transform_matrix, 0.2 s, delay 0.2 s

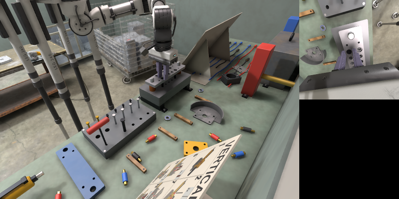R 699 -36 979, 0 1 -100, -97 25 1, 22. Base. Camera 966 -596 1343, -41 67 -62, 87 48 -5
matrix: -0.248 -0.969 -0.005 0.699 -0.969 0.248 0.012 -0.036 -0.011 0.008 -1.000 0.979; gripper: 0.022
base: 0.000 0.000 0.000

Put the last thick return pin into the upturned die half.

matrix: -0.248 -0.969 -0.005 0.698 -0.969 0.248 0.014 -0.039 -0.013 0.008 -1.000 0.989; gripper: 0.027
